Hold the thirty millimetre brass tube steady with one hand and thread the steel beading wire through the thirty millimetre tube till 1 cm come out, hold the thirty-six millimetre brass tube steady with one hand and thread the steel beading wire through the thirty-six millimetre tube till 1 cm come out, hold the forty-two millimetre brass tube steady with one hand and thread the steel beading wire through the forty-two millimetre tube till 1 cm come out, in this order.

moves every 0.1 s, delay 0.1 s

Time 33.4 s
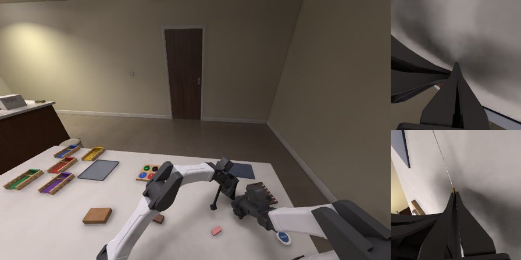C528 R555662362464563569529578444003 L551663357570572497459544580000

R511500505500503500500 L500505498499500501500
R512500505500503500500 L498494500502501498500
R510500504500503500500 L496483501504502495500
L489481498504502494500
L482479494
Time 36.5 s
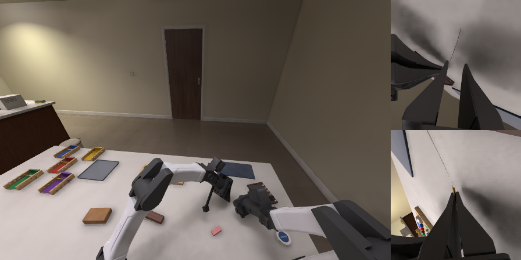C528 R559662363468563571526578443003 L542660356572570499458544579020

L525505509
hold
hold
hold
L506510501501501499500
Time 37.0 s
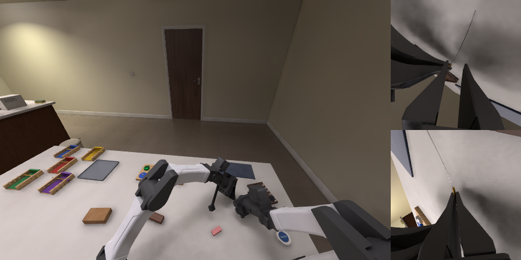C528 R559662363468563571526578443003 L549660358574567502458544580020

L505515499501504498496
L507518496501505496500
L509521492501506496500
L507525489500507496500
L505528487
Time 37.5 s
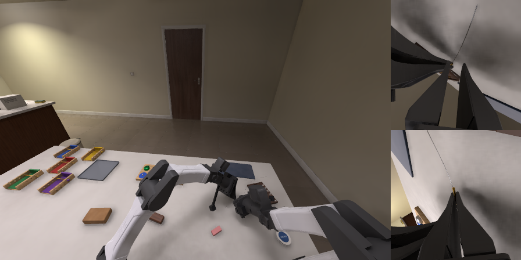C528 R559662363468563571526578443003 L550660358576565502461544581016

L504526487
L503522489499505500497
hold
hold
hold
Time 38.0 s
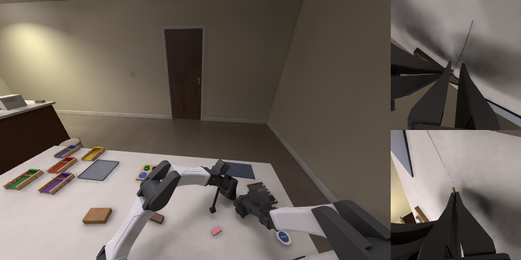C528 R559662363468563571526578443003 L551663357578563500464544582013

hold
hold
L497516491497502503500
L494516490496502504500
hold
L494516490496502504487
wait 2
L494515490496502504500
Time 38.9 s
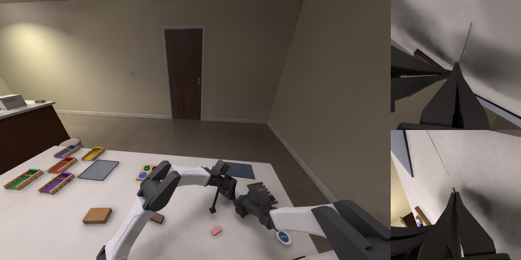C528 R559662363468563571526578443003 L551663357578563500464544582000

hold
L495515491
L495515491
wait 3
R504502498495499498500 L490515493495501509500
R507502494491499496500 L485515494493500513500
R512498494488499495500 L482511497492500517500
R516491497487500494500 L483504503492499518500
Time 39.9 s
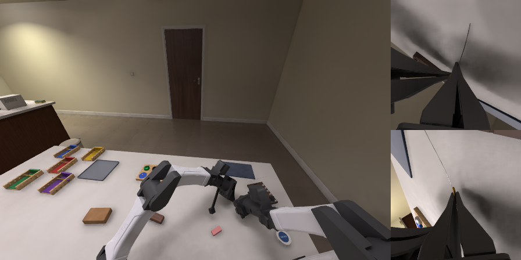C528 R560662362468565569526576441003 L550664356576565499463544582000

R521486498485503493500 L491498510
R526488496482506491500 L498493514496499511500
R528495492477507490500 L498497513
R529502488472508489500 L495505508498499507500
R531503488469508488500 L490512504
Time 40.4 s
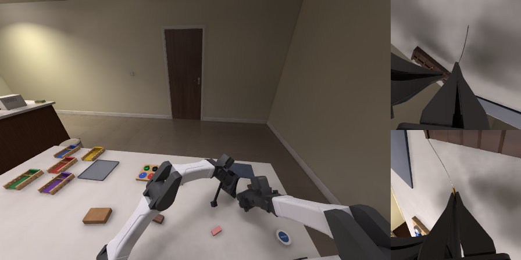C528 R566657364475575562528566431003 L551658360570572496459544580000

R531504488468508488500
R532502487468507488500
R533499486468506488500
R536499487468504489500
R539499488467503490500
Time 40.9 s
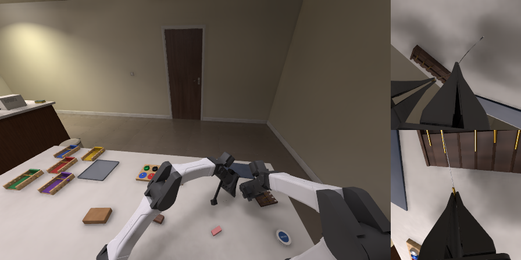C528 R574655366488591540526542413003 L550657360568574496457544579000

R542499490468503490500
R543500493469503491500
R541502502473502492500
R537504510478501493500
R532509510
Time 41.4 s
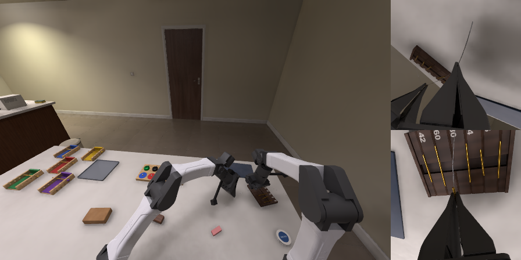C528 R587653369497599513522513403003 L550657360568574496457544579000

R526513505489500496500
R521520497
R517524492494500498500
R513521494
hold
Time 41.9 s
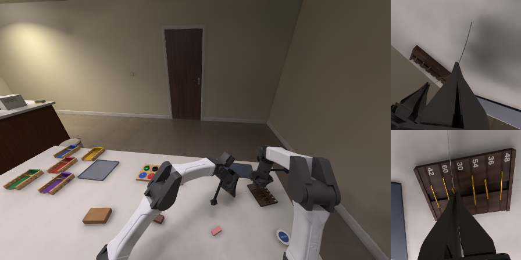C528 R596657372500600501521501402003 L550657360567574496457544579000

R506515496497499499500
hold
hold
hold
R501512500499501500500
